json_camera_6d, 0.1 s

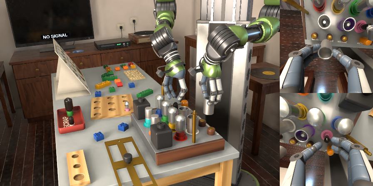R 143 13 1104, 6 92 38, -61 -27 75, 23, tips 0 -19 145, 12 21 146, -12 20 146. L 250 19 991, 6 93 37, -29 -34 89, 27, tips 0 22 144, 12 -22 146, -12 -23 146. Base. Camera 570, -6 -92 -38
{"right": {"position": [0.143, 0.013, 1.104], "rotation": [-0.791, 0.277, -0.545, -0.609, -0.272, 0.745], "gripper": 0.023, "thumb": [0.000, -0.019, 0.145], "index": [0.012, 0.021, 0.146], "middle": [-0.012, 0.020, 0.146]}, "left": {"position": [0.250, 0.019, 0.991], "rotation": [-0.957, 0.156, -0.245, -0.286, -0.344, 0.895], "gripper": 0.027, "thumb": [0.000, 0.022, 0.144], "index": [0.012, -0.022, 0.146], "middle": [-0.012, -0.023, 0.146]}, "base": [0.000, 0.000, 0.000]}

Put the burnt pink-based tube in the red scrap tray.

{"right": {"position": [0.147, 0.036, 1.117], "rotation": [-0.850, 0.242, -0.468, -0.524, -0.293, 0.800], "gripper": 0.028, "thumb": [0.000, -0.023, 0.145], "index": [0.012, 0.022, 0.147], "middle": [-0.012, 0.022, 0.147]}, "left": {"position": [0.249, 0.020, 0.991], "rotation": [-0.957, 0.157, -0.245, -0.285, -0.344, 0.895], "gripper": 0.012, "thumb": [0.000, -0.009, 0.131], "index": [0.012, 0.007, 0.132], "middle": [-0.012, 0.007, 0.132]}, "base": [0.000, 0.000, 0.000]}
